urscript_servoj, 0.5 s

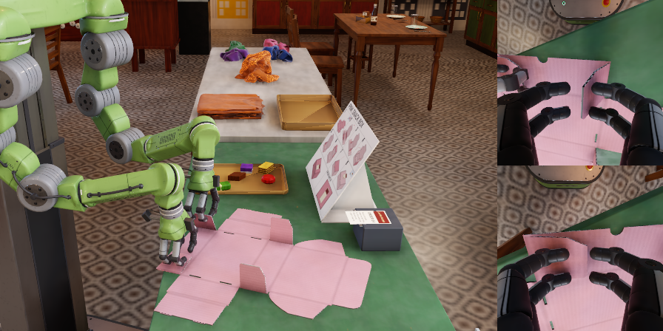R joints -17 -28 60 71 150 120 68, 420 -48 11, 3 20 -98, 0 98 20, 24, tips 18 -20 130, 18 20 131, -18 20 131, -18 -20 130. L joints -11 -21 46 90 134 144 49, 419 88 53, 3 -18 -98, 0 98 -18, 25, tips 18 21 132, 18 -20 131, -18 -20 131, -18 20 131. Torso joints 693. Base. Camera 999 -1157 797, -31 87 -39, 94 34 1
servoj([-0.2904, -0.4939, 1.0434, 1.2422, 2.6154, 2.0941, 1.1837]) # right
rq_move(206) # right
set_thumb([0.018, -0.020, 0.130]) # right
set_index([0.018, 0.020, 0.131]) # right
set_middle([-0.018, 0.020, 0.131]) # right
set_ring([-0.018, -0.020, 0.130]) # right
servoj([-0.1937, -0.3652, 0.8071, 1.5629, 2.3324, 2.5073, 0.8502]) # left
rq_move(205) # left
set_thumb([0.018, 0.021, 0.132]) # left
set_index([0.018, -0.020, 0.131]) # left
set_middle([-0.018, -0.020, 0.131]) # left
set_ring([-0.018, 0.020, 0.131]) # left
set_torso([0.693])
set_base([0.000, 0.000, 0.0000])

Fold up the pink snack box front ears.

servoj([-0.2513, -0.5486, 1.1649, 1.2601, 2.5063, 2.2508, 1.0631]) # right
rq_move(207) # right
set_thumb([0.018, -0.020, 0.131]) # right
servoj([-0.1205, -0.3951, 0.8927, 1.4962, 2.2416, 2.5923, 0.6965]) # left
rq_move(206) # left
set_thumb([0.018, 0.020, 0.131]) # left
set_ring([-0.018, 0.021, 0.131]) # left
set_base([0.000, 0.000, 0.0002])
